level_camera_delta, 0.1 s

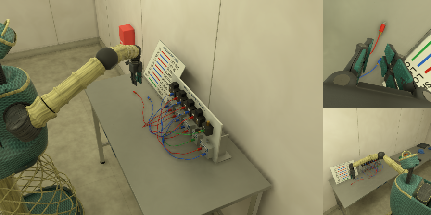R -174 1242 1900, 0 100 -1, 77 0 64, 29. Base. Camera 1368, 0 61 79, 100 0 0

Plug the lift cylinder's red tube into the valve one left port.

R496542510501500500500 B500500500
